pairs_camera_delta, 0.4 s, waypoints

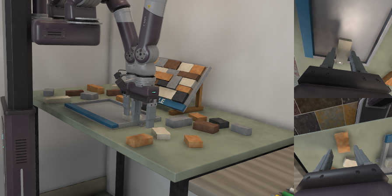R -14 77 1198, -6 97 22, -63 -20 75, 65. L -58 53 1449, -5 98 21, 78 -10 62, 46. Base. Camera 413, 5 -98 -22

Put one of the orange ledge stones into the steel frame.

R: position x=-8 y=+32 z=+2 rotation rx=-0.1 ry=+0.1 rz=-0.1 | L: position x=-36 y=-49 z=+61 rotation rx=+0.5 ry=-2.0 rz=-0.3 grip=+6 | base forward=+0 left=+0 turn_left=+0.0
